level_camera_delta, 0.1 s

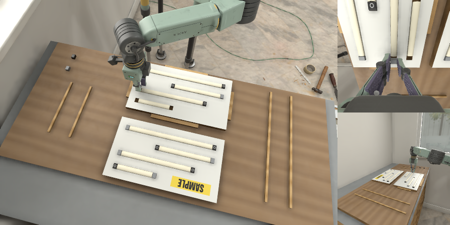R -90 665 377, 0 100 0, -23 0 -97, 16. Base. Camera 737, 3 93 37, 100 -3 0

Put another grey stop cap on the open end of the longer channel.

R500502500500500500484 B500500500
